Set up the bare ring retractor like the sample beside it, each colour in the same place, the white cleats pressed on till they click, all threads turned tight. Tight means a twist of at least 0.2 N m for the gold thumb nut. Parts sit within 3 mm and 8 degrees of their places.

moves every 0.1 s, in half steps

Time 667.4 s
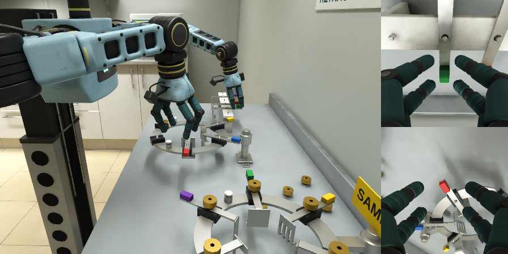C523 R491565399508599513416500554049t519468631i519533631m481532631r481468631e432519340 L548590518524597499504500600024t518520631i519480631m481480631r481520631e477517566

L502518500
L500512500t500495500i500504500m500505500r500495500
Lt500495500i500504500m500505500r500495500
Lt500495500i500504500m500505500r500495500
Lt501500500i500504500m500501500r500495500
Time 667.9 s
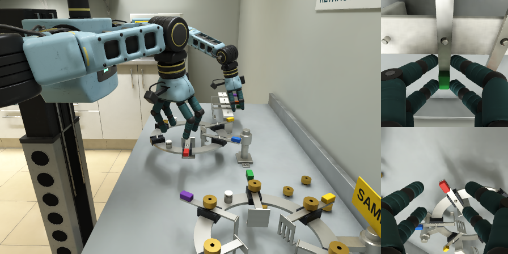C523 R491565399508599513416500554049t519468631i519533631m481532631r481468631e432519340 L548592518525597499504500600011t518513632i519485631m481486632r481513631e477518565

Lt500499500i500501500m500502500r500499500
Lt500486494i500520491m500522490r500480490
L500496502t500473484i500537476m500539474r500463474
L500476502t500466475i500545460m500547458r500454458e500486498
L496450499t500467477i500544461m500546459r500455460e496472501
L479418493500502500500e486464512
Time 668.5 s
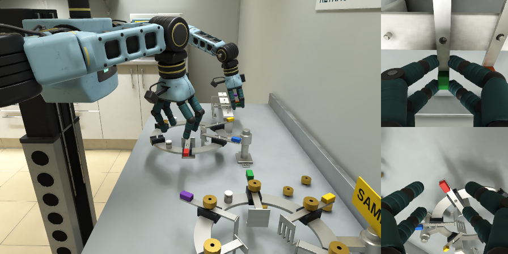C523 R491565399508599513416500554049t519468631i519533631m481532631r481468631e432519340 L548589518525597499504500600006t519510630i519487631m481488631r481511630e477516565

L460400484500510500500t500469479i500545461e477460521
L446410482500546500500
L442434480500586500500
L444460482502616500500
L448474483502628500500
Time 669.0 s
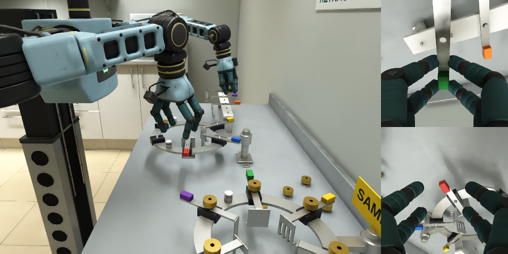C523 R491565399508599513416500554049t519468631i519533631m481532631r481468631e432519340 L538572514523597489544500590006t519510630i519487631m481488631r481511630e470511572

L450482483502630502500
L452484481500630502500
L454486481500628500500e502502498
L456488482500628500500
L458490482500630500500
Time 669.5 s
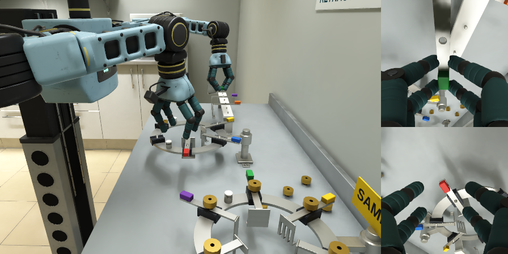C523 R491565399508599513416500554049t519468631i519533631m481532631r481468631e432519340 L528569510504597476599499514006t519510630i519487631m481488631r481511630e469513574

L460490480500630500500
L460490480500630500500
L462490481500628500500
L461490478500628500500
L461490476500628498500e532492458
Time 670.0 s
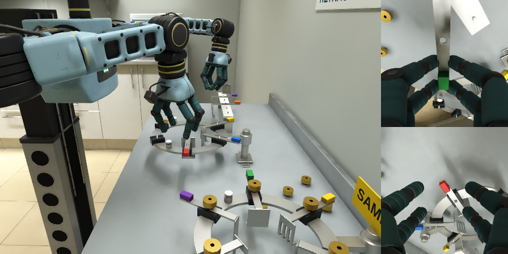C523 R491565399508599513416500554049t519468631i519533631m481532631r481468631e432519340 L519568505482597483567499426006t519510630i519487631m481488631r481511630e474514568

L461488474502630498500
L461488474502630498500t500470480i500545460m500546458r500456461
L461488472500628500500
L462488470500628500500
L462486468500628500500e519488462
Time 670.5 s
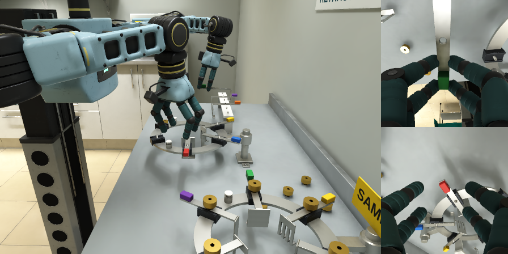C523 R491565399508599513416500554049t519468631i519533631m481532631r481468631e432519340 L511565500477597505475500403007t519510630i519487631m481488631r481511630e480512560

L460484466500628500500e517484462
L461484462500628500500e515482464
L461484458500628500500e513480463
L462494452500628498500e511474461
L461512450500620500500e511480461
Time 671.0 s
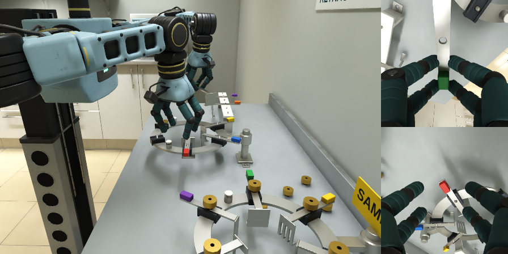C523 R491565399508599513416500554049t519468631i519533631m481532631r481468631e432519340 L504563491492597523406500466007t519510630i519487631m481488631r481511630e484508552

L464552455500584500500
L469588461500544500500
L481598477
L489582490
L496550499
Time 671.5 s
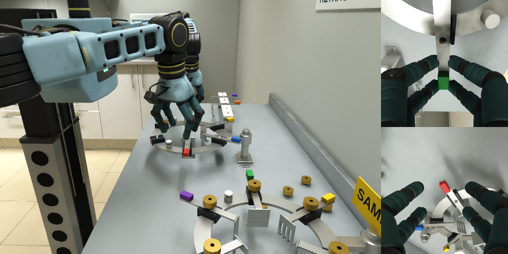C523 R491565399508599513416500554049t519468631i519533631m481532631r481468631e432519340 L499578483501597525400500504007t519510630i519487631m481488631r481511630e487513545

hold
L498504502
hold
hold
Lt500470481i500545459
L497500504
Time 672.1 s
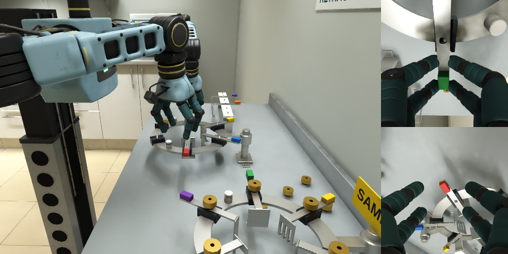C523 R491565399508599513416500554049t519468631i519533631m481532631r481468631e432519340 L498581483501597524400501504007t519510630i519487631m481488631r481511630e487514545

L497502508500502500500
L497504510
L497506510500504500500
L497506510500504498500
L497506508
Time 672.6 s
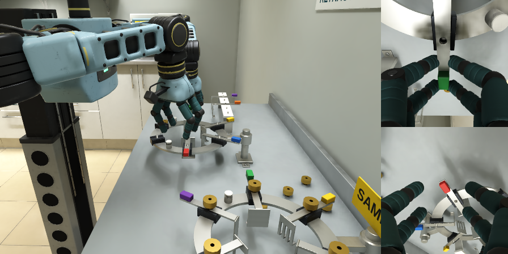C523 R491565399508599513416500554049t519468631i519533631m481532631r481468631e432519340 L498583485502597525400501506007t519510630i519488631m481488631r481511630e487514546

L497508506
L499508504
L499510504
L498510502
L498510502
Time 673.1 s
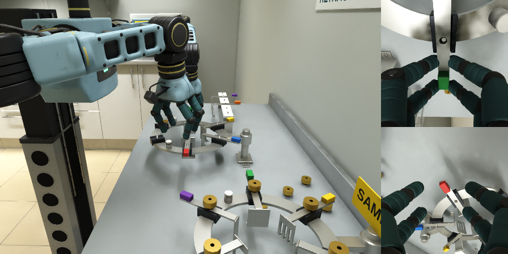C523 R491565399508599513416500554049t519468631i519533631m481532631r481468631e432519340 L498585485503597525400501506007t519510630i519488631m481488631r481511630e487515546

L498510502
L498510502
L498510502
hold
Li501545458m501546457
hold
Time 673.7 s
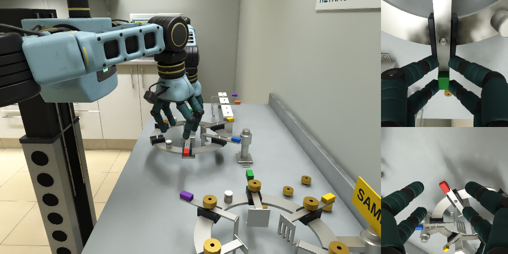C523 R491565399508599513416500554049t519468631i519533631m481532631r481468631e432519340 L498587485503597525400501506006t519510630i519488630m481488631r481511630e487516546

hold
Lt500484492i500528484m500528483r500473485
L498498502t500499500i500499500m500499500r500499500
Lt500502500i500498500m500498500r500502500
L498498502t500504500i500496500m500496500r500504500
L498494502t500505500i500496500m500495500r500506500
L500486502t500506501i500495500r500506500
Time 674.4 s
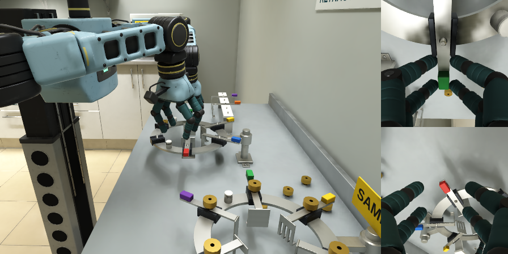C523 R491565399508599513416500554049t519468631i519533631m481532631r481468631e432519340 L498586485503597525400501506015t519515630i519483631m481484631r481515631e487516546

L500468498i500498500r500504500
L504452499500496500500i500498500r500503500
L522450515500466502500t500502500
L543458536500430502500
L554472550500398502500e488492531
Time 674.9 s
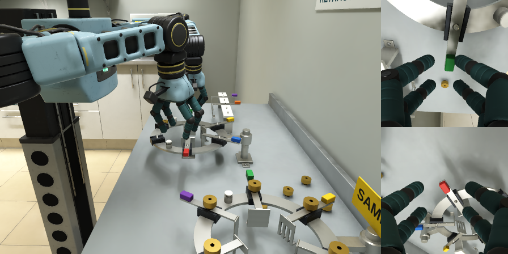C523 R491565399508599513416500554049t519468631i519533631m481532631r481468631e432519340 L502578487498597524401501488023t519520631i519480631m481481631r481520631e486513548

L555484556500380500500e487500533
L549494553500374500500e488500531
L545498551500372500500
L542500548500372500500
L540500546500372500500
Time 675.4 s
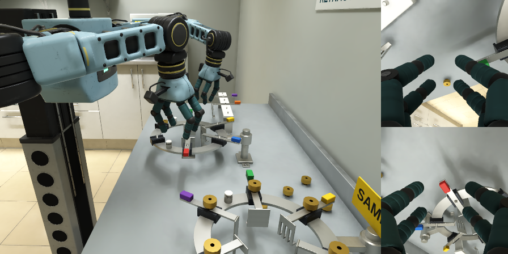C523 R491565399508599513416500554049t519468631i519533631m481532631r481468631e431519340 L513576498478597512451500413024t519520631i519480631m481481631r481520631e483514555

L536500545500372500500
L534502543500372500500
L534502543500372500500
L534502543500372500500e470500544
L534502543500372500500
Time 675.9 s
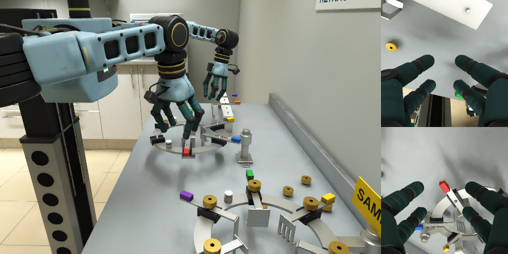C523 R491565399508599513416500554049t519468631i519533631m481532631r481468631e431519340 L521577507478597488545500411024t519520631i519480631m481481631r481520631e477516565

L533502541500372500500
L531504541500372500500
L531504541500372500500
L533504541500372500500
L533504541500372500500e472494526
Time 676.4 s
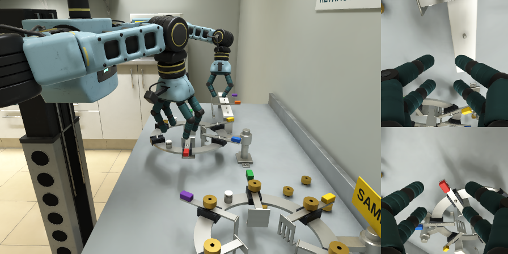C523 R491565399508599513416500554049t519468631i519533631m481532631r481468631e432519340 L529578516497597475599500487024t519520631i519480631m481481631r481520631e469516574

L533504539500372500500e477486519
L535504539500372500500e484486512
L539506542500370502500
L540508544500370502500
L544512547500372502500
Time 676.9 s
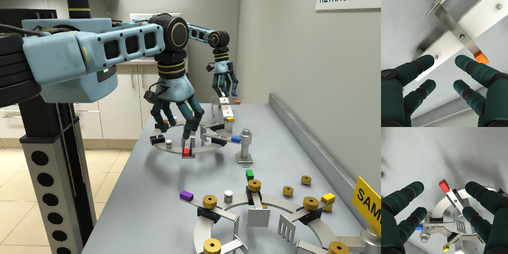C523 R491565399508599513416500554049t519468631i519533631m481532631r481468631e432519340 L538579525518597483566501575024t519520631i519480631m481480631r481520631e466514577

L544516545500380500500
L539520538500404500500
L530524528500432498500
L518518517500462500500
hold
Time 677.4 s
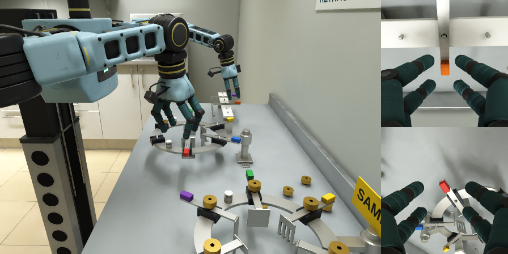C523 R491565399508599513416500554049t519468631i519533631m481532631r481468631e432519340 L546584533524597498506501600024t519520631i519480631m481480631r481520631e469514574

hold
L498500500
hold
hold
L500508498502500498500
L505518495
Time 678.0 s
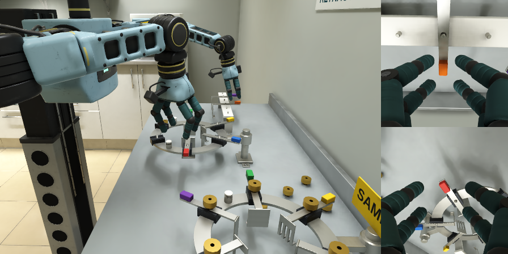C523 R491565399508599513416500554049t519468631i519533631m481532631r481468631e432519340 L547584533524597499503501600024t519520631i519480631m481480631r481520631e470514573

L507526495
L506530497502502500500
L506528499
L504524501t500495500i500505500m500506500r500495500
L502518500
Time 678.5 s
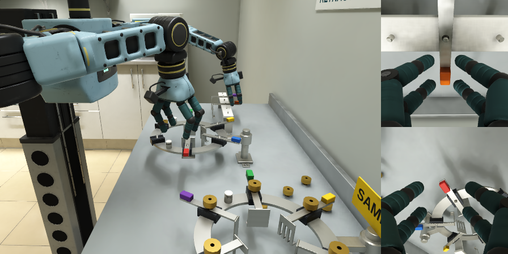C523 R491565399508599513416500554049t519468631i519533631m481532631r481468631e432519340 L549591532524597500504499600022t519519631i519481631m481481631r481519631e472517571

L502510500t500495500m500506500r500495500
L500506500t500495500i500505500m500506500r500495500
Lt500495500i500505500m500506500r500495500
Lt500499500m500501499r500499500
Lt500494497i500509496m500512495r500490496
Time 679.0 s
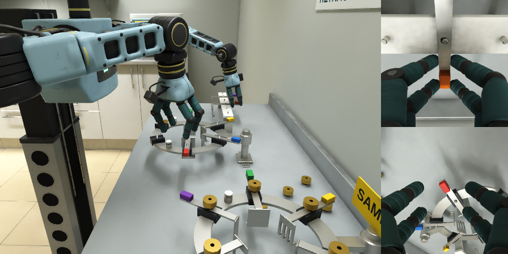C523 R491565399508599513416500554049t519468631i519533631m481532631r481468631e432519340 L549592532524597500504499600011t519514632i519486631m481487632r481515632e473517571

Lt500480489i500529483m500531481r500470482
L498494500t500469480i500542467m500544465r500456466
L498474500t500467477i500544461m500546458r500454460e498484500
L493450495t500468478r500455461
L472428470500510500500t500469479
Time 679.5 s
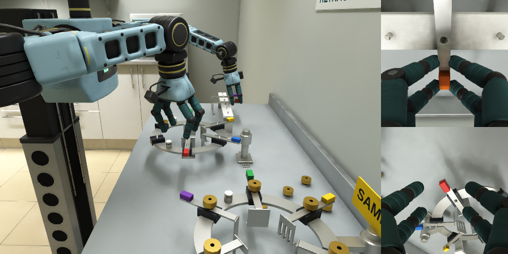C523 R492565399508599513416500554049t519468631i519533631m481532631r481468631e432519340 L549589532524597499504499600007t519511629i519488630m481489631r481512630e472515571

L447418442500524500500i500544461
L429418417500540500500
L419422404500554500500
L413428399500566502500
L411430397500574502500
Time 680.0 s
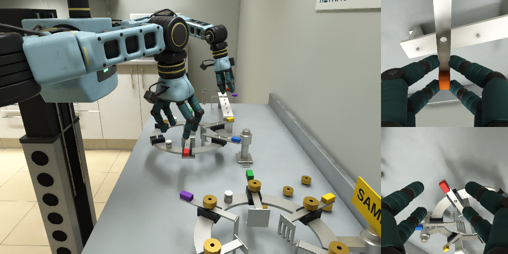C523 R491565399508599513416500554049t519468631i519533631m481532631r481468631e432519340 L535572515524597492534499594007t519511629i519488630m481489631r481512630e469509574

L411434397500580502500e504472486
L410436395500584502500e511470477
L408444392500588502500
L406452390500590502500
L407464388500592502500
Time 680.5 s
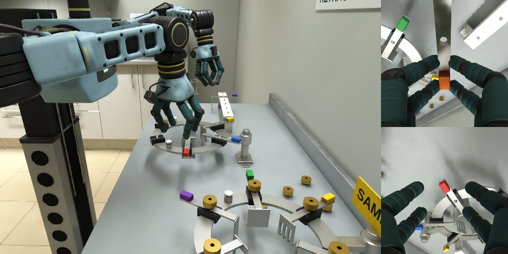C523 R491565399508599513416500554049t519468631i519533631m481532631r481468631e432519340 L516559491515597481583499556007t519511629i519488630m481489631r481512630e471503569

L405474386500594502500
L403486384500596502500
L401496383500594502500
L401510383500594502500e549500406
L401520383500592502500e547506393
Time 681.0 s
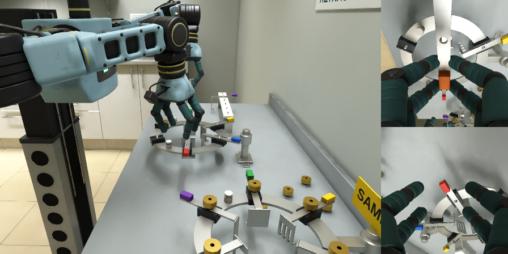C523 R491565399508599512416500554049t519468631i519533631m481532631r481468631e432519340 L495557466498597477599499489007t519511629i519488630m481489631r481512630e481502553

L403530385498590502500e543512383
L405536386498586502500
L405544388498580502500
L406554392498576502500t500470480i500544460
L413570401498570502500
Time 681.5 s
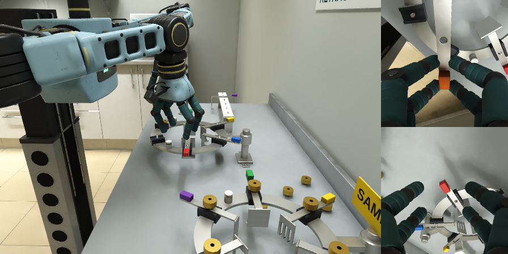C523 R491565399508599513416500554049t519468631i519533631m481532631r481468631e432519340 L475565441484597484574501432007t519511629i519488630m481489631r481512630e488506526

L425582413498562500500
L446582440498546500500
L468572467498530500500
L486548488498516500500
hold
